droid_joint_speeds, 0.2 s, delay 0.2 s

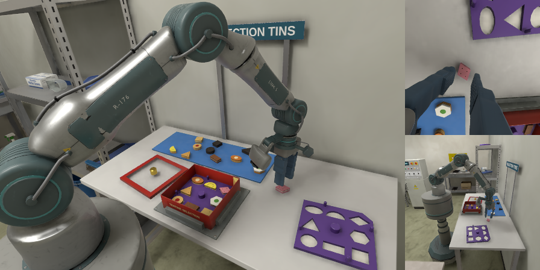R joints 39 56 82 -1 48 -100, 503 -393 54, -9 5 -99, -87 47 11, 36. Torso joints 231. Base. Camera -177 -444 611, 80 37 -48, 36 -93 -11

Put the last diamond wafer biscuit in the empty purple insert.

[0.00, 0.12, -0.04, 0.00, -0.08, 0.00, 0.60, 0.000, 0.000, 0.000, 0.00]
